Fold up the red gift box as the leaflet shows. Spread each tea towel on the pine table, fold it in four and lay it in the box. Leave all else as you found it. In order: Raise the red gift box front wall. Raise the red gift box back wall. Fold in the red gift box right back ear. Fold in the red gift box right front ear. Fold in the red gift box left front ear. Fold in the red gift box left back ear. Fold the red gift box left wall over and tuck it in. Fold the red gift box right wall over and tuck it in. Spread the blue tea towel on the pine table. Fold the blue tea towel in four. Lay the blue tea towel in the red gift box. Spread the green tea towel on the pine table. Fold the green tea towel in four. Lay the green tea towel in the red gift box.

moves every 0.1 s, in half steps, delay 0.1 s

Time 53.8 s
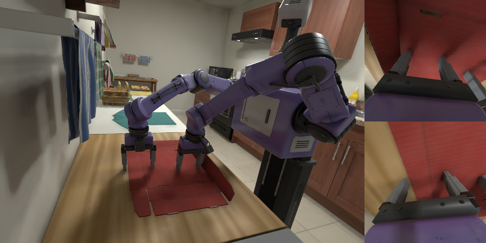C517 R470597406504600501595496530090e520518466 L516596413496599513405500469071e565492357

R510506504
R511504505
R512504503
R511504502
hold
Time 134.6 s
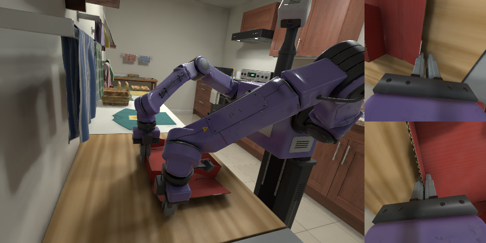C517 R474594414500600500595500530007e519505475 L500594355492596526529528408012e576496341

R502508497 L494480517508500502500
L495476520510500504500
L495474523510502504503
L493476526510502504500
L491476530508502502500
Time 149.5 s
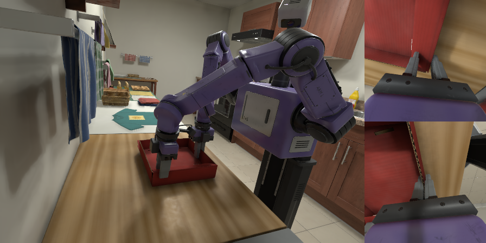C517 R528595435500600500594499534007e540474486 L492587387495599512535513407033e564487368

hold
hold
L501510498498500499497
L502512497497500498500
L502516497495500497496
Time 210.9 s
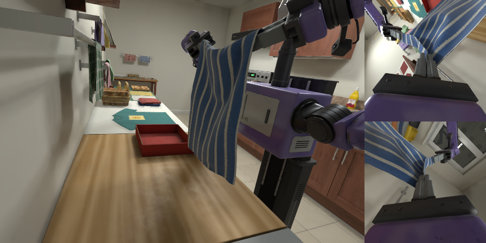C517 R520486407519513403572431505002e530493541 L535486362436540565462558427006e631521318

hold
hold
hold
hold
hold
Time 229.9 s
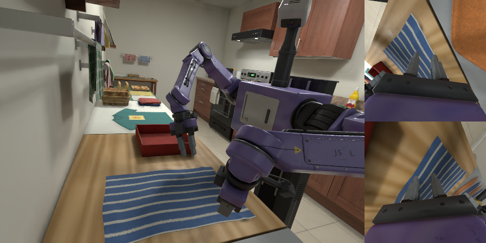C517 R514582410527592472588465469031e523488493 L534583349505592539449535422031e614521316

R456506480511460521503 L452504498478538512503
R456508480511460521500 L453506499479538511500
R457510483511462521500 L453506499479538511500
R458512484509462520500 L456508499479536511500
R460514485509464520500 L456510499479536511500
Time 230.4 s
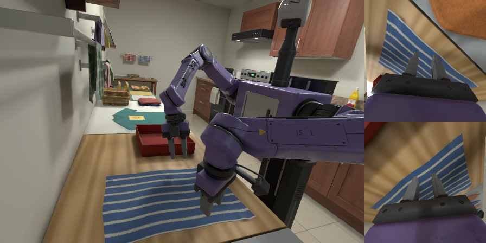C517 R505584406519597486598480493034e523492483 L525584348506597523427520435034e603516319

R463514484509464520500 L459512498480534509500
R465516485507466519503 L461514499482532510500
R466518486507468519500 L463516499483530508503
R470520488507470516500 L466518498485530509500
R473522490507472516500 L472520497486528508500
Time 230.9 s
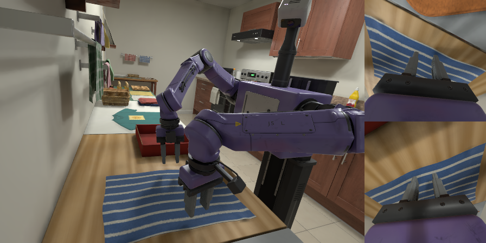C517 R497587403509599495598492517037e523497476 L517587348504599509413508452037e594515321

R478522494508474514500 L476522497486526508500
R484522495506476513500 L483522497487522506500
R488520497505480510500 L488520497489520507500
R492520498502486508500 L494522499
R496522500 L497522498496508502500
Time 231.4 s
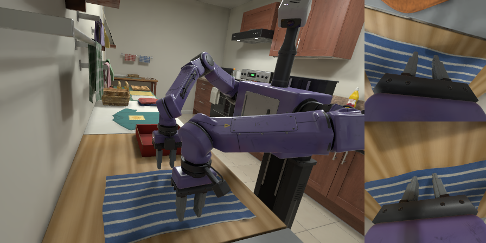C517 R494592402501600500595499532037e523500471 L513592347500600501406500466037e591516322

R497522501501498503500 L498522499
R500524500 L500522500
R500522500 L500524500
R500522500 L500524500
hold
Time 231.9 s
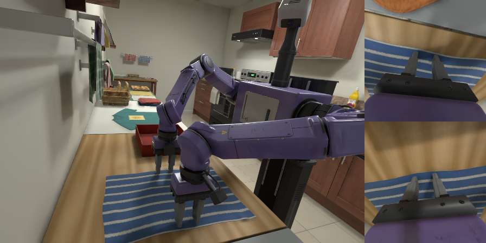C517 R494596402500600500594500533037e523502470 L513596347500600500405500467037e590517323

hold
hold
hold
R500504500500500500495 L499502502500500500495
hold
hold
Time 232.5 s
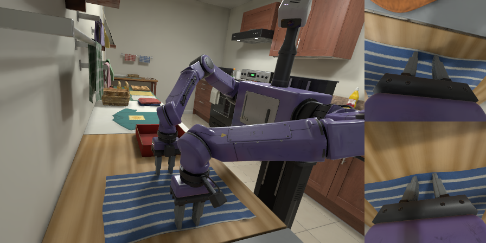C517 R494597402500600500594500533032e523503470 L513597347500600500405500467032e589517323

hold
R500504500500500500494 L500502500500500500494
hold
R500504500500500500495 L500502500500500500495
hold
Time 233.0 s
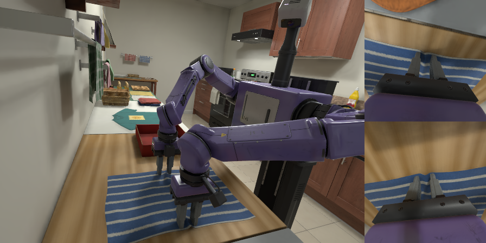C517 R494597402500600500594500533022e523503470 L513597347500600500405500467021e589517323

R500504500501500498494 L500502500500500500494
hold
hold
hold
hold
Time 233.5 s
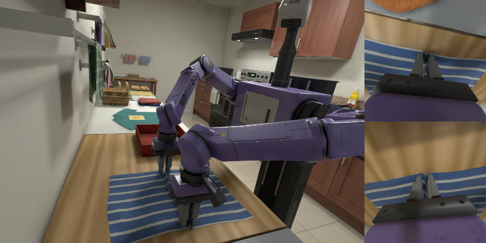C517 R494597402500600500594500533016e523503470 L513597347500600500405500467015e589517323

R502504501500500500495 L500502500500500500495
hold
hold
hold
R500504500500500500497 L498502499500500500497
R500504500500500500497
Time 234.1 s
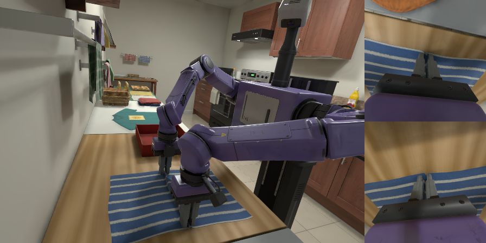C517 R494597402500600500594500533006e523503470 L513597347500600500405500467005e589517323

R500504500500500500495 L498502499502500501495
hold
hold
hold
hold
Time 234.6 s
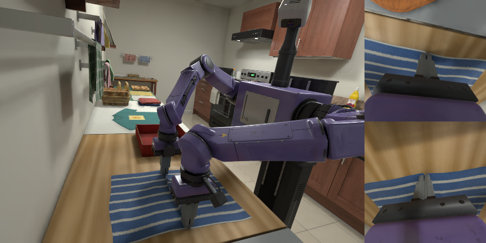C517 R494597402500600500594500533002e523502470 L513597347499600500405499467002e590517322

hold
R500494500 L500494500
R500482500 L500482500
R500464500 L500464500e508494498
R500450500 L502448501
R501436503 L502434501
R501428503 L502426501
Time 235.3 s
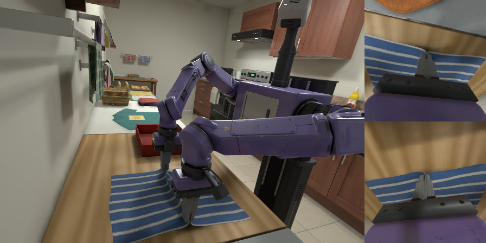C517 R494590402500600500594500533002e524499471 L513590347499600500405499467002e592515322

R499422502e507470519 L500422500
R500422500 L500420500499500497500
R503418499499502497500 L500418500500502496500
R504416500500506496500 L500414500500504496500
R506412501501508494500 L498412499501506494500e498472511
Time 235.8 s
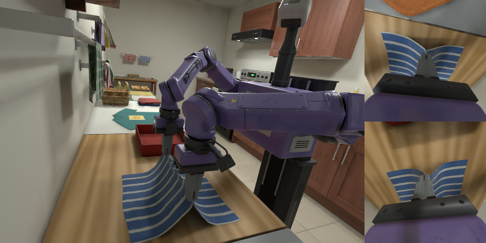C517 R494574402500600500595500532002e526492475 L513573347500600500405500468002e593509323

R508412502503508495500 L497412498501508494500
R511418502503508495500 L495418497501508494500
R513426501501508494500 L492426498501510494500
R517438503502516492500 L489436498502516492500
R522446502502526489500 L486446496501526491500
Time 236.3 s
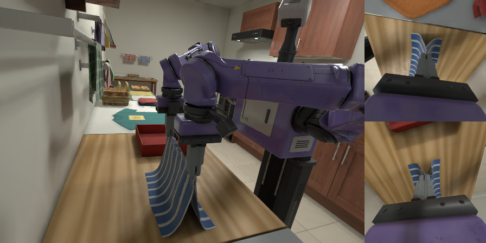C517 R496557403505600501597495526002e530487476 L512557346505600502403505475002e591503327

R532454501502534489500 L480454495499534490500
R544458501500538488500 L475460494500538488500
R554462500500540488500 L470464496500540488500
R561466500500542488500 L467466496500542488500
R563472497500542488500 L466470498499542490500
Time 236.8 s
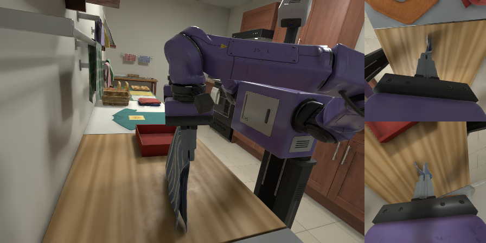C517 R505548403512599499599488500002e535482478 L507548345513599500401513500002e583500333

R564478495500542488500 L468476499499542490500e451504533
R563484494498542487500 L472484499497540489500
R559490492497542486500 L476490501497540489500
R557492488497540486500 L478494505495540490500
R554494484494540487500e515482514 L480496509495542490500
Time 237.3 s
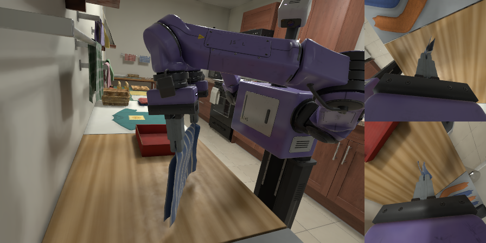C517 R518545401519598493594479471002e540476480 L501545345520598494406521528002e573500340

R555496482493540489500e518482513 L480498513493542489500
R556496478493542489500e519482514 L481496516493542489500
R556498478493542489500 L481498519493540489500
R555496475493542489500 L480498521494540491500
R552498473493540489500 L482498522494540491500
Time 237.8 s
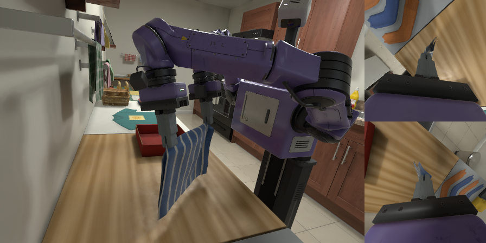C517 R529545397524596483579471447002e545472483 L497544348524596483420529553002e567501346

R549498469495540490500 L484498523492542490500
R548498468492540490500 L487498525492542490500
R545500469492540490500 L489500526492542490500e486496522
R542502467491542492500 L490502527491542492500
R540506466490542494500 L492504528490542494500
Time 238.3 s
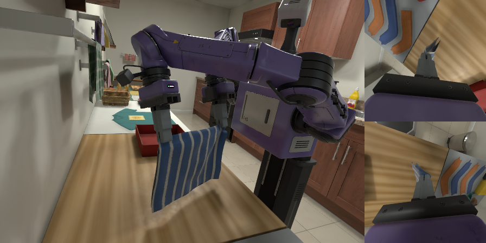C517 R539544390524593471559463428002e551469483 L494544353523593471441538572002e563501351

R538508462490542494500e528490496 L493508531490540494500e497492512
R536510461490540494500e520494498 L494510532491540495500
R532510463490538494500e511498497 L496510530491538495500
R526510469490532496500e507500497 L497510528493534496500
R521508473492526498500e504500498 L498508522493526496500
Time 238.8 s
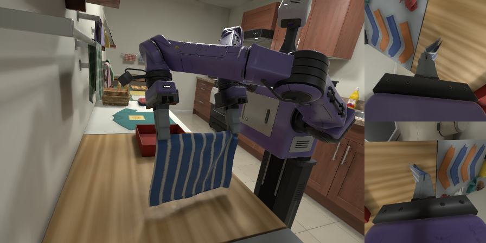C517 R546546383518590459535456418002e555468482 L493546359517590459464545582002e562501352

R515506479495520497500e502500497 L498506518495518497500
R510504487497512498500e499500497 L500504512497512498500
hold
hold
L500500500
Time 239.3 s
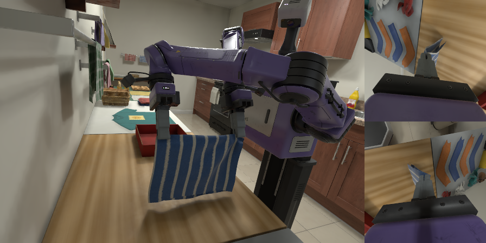C517 R548547380515588456528453416002e555468481 L493547362514588455473547584002e562501353

hold
hold
hold
hold
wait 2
R500506504 L500506504
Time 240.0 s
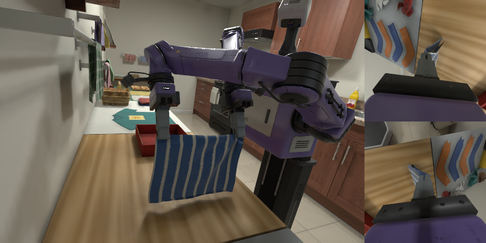C517 R548547380515588456528453416002e555468481 L493547362514588455473547584002e562501353

R498516511 L496516510
R494526517 L493526519
R490534527 L490534527
R487536537502500501500 L489538538502500501500
R486540545504500500500 L486540545505500503500
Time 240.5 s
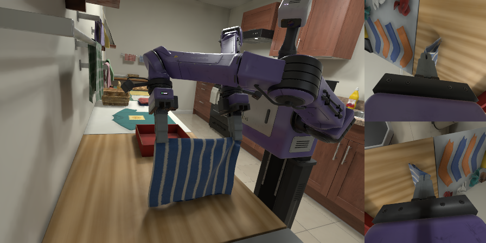C517 R546552384515588456528453416002e554468483 L491552366515588456472547584002e559503354

R485540552506500501500 L485540552508500502500
R484542553506500501500 L484542553508500502500
R485542552 L483542551508500502500
R486544550504500500500 L483546551508500502500
R484546549 L484546549508500502500
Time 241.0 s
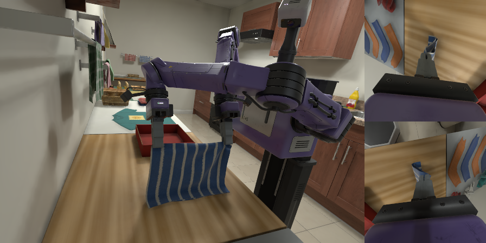C517 R543561394514590459528456415002e551468487 L488561376513591460471542586002e555508359

R485546547 L485548547508502502500
R485548547502500501500 L485546547508502502500e483534516
R485548547 L485548547510500504500
R485548547502500501500 L485548547510500504500
R487548548503500502500 L485548547
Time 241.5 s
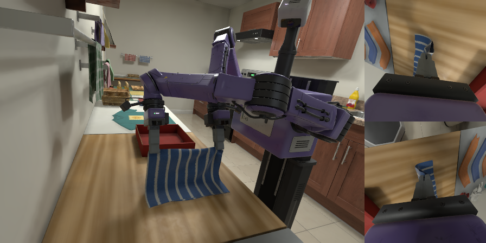C517 R540571404514590460529457414002e547469490 L485571386512593465471536588002e551514363

R487548548 L485548547508500502500
R485546547503500502500 L485548547507500504500
R485548547 L486546545507500504500
R485548547504500500500 L485548547508502502500
R485548547 L485548547508500502500
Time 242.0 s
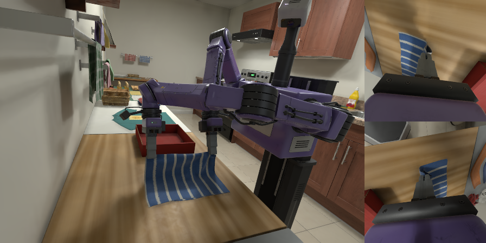C517 R537581414513591461529459413002e543471492 L482580395510595470470532590002e548520369

R485546547504500500500 L484548549510500504500
R484546549 L484546549e489536533
R486546550503500502500 L485544547508500502500e488540535
R487542544 L486540545508502502500e492532532
R488536539503502502500 L486536538e494528532
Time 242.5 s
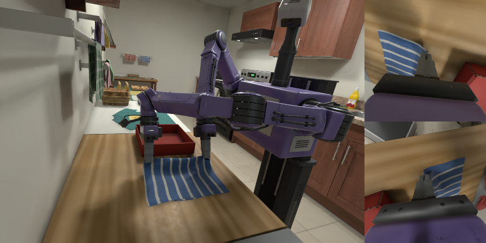C517 R534590423512592463529461413002e538473494 L479590405509596475470526592002e546527376

R490526531 L490528531505500503500
R493520524 L493520524
R498512515 L496512514
hold
R501502503 L499502502
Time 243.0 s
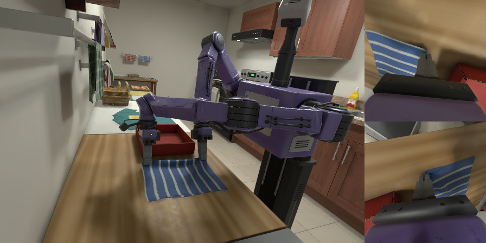C517 R532594428512593464529462412002e536475495 L477594410508597477469524592002e545530380

hold
hold
R500498500501500498510 L500498500500500500510
R499498502501500498513 L499496502500500500512
R499496502
R499496502500500500507 L498496503500500500508
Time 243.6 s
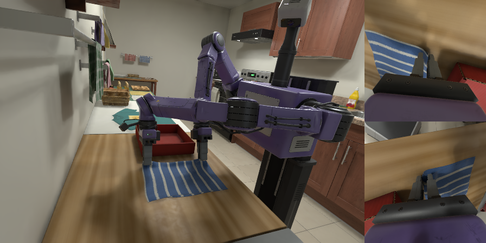C517 R532594428512593465529463412015e536475495 L477594410507597477469524592014e545530381

R499494502 L501496503
R498494503502500501504 L500494504500500500504
R500486504503500502500 L500486504502500501500
R499476506508500502504 L500476504505500503504
R500468504510500504500 L500468504508500502500
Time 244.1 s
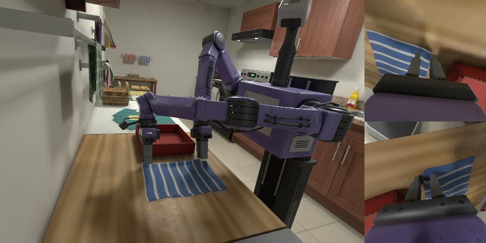C517 R532592429511593466529464411030e538473496 L477592411507597478469523592030e545529381

R500464504511500505504 L500464504508500502504
R500464504511500505500 L499464506508500502500
R499468506511500505500 L499466506508500502500
R497476505 L500476504
R499488502504500500500
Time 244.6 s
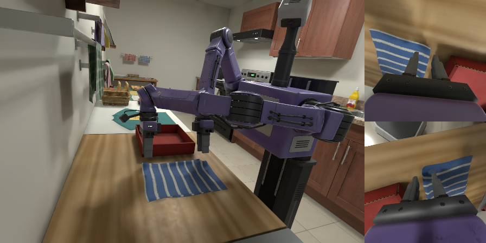C517 R531585430508596473530472409034e546468495 L476585412505598483469518593034e545525378

hold
R500500500
hold
hold
L502498492500494500500
R500500500500498500500 L504496486500486500500
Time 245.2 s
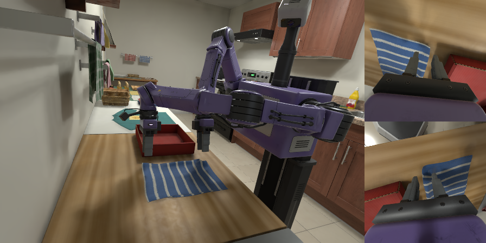C517 R531585430509596474530472409034e547468495 L476584411505599484468517593034e546525378

R492498498502492501500 L507496476502478501500
R483496494502486501500 L510496473502472501500
R473494490501480503500 L511496467502468501500
R467494489501476503503 L511494467501466503503e507496466
R463494487502472504500 L511494462501464503500e509494463
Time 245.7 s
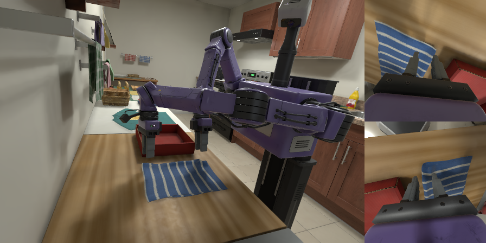C517 R528584429510596475539473412037e544469495 L478584406507599486451516586037e547523372

R460494485502470504500 L512496461502462501500
R458496484502466504500 L512496458502458501500
R455496482502466504500 L511498455502456501500
R453498481502462504500 L511498455502456501500
R452498480503462507500 L512498453502456501500
